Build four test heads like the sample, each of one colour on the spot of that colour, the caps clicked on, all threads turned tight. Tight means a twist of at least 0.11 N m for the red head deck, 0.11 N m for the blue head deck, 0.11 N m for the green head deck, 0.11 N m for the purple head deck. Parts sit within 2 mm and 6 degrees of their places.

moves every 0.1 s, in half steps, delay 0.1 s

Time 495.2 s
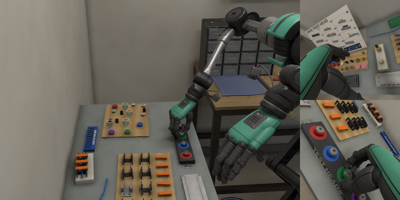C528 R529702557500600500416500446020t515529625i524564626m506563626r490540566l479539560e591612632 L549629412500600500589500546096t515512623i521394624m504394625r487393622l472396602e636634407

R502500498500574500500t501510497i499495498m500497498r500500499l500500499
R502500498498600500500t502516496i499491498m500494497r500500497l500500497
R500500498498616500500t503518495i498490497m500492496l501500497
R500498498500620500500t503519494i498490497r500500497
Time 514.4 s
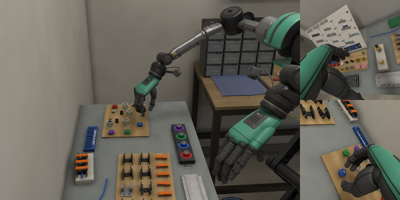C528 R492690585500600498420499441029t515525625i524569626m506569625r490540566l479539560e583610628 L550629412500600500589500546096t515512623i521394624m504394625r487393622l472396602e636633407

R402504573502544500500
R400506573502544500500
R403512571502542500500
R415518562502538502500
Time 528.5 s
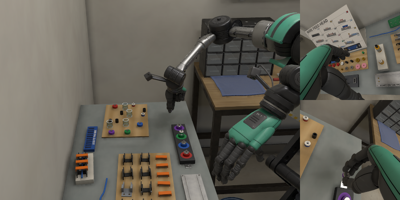C528 R521689582495600501517500598007t515534625i525556626m507556625r490542557l478541552e570617618 L549629412500600500589500546096t515512623i521394624m504394625r487393622l472396602e636633407

R536524452
R519526477
R506522494
hold
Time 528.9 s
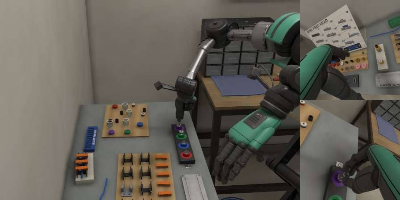C528 R528693572494600501517500598007t515534625i524556626m507556625r490542557l478541552e567619614 L549629412500600500589500546096t515512623i521394624m504394625r487393622l472396602e636633407

hold
hold
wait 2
R500502502
R500504504502500500500
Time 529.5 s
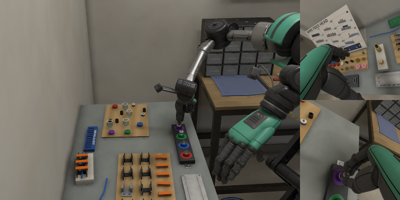C528 R528695572495600501517500598007t515534625i525556626m507556625r490542557l478541552e567620614 L549629412500600500589500546096t515512623i521394624m504394625r487393622l472396602e636633407

R500506502
R500506500
R500508500
R500510502
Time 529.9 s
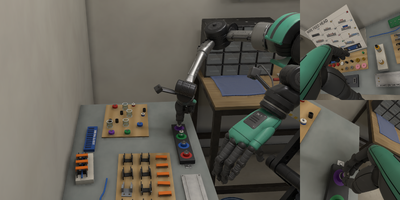C528 R528696572495600502517499598007t515534625i525556626m507556625r490542557l478541552e567620613 L549629412500600500589500546096t515512623i521394624m504394625r487393622l472396602e636633407

R500510500
R500510500
Rt502509497m499498499r499501500
hold
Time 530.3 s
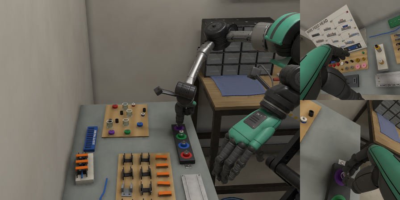C528 R528698572495600502517499598007t515534625i525556626m507556625r490542557l478541552e566621613 L549629412500600500589500546096t515512623i521394624m504394625r487393622l472396602e636633407

hold
hold
Rt501504499i499497499m500499500
R500500500500498500500t500499500i500499500m501500500
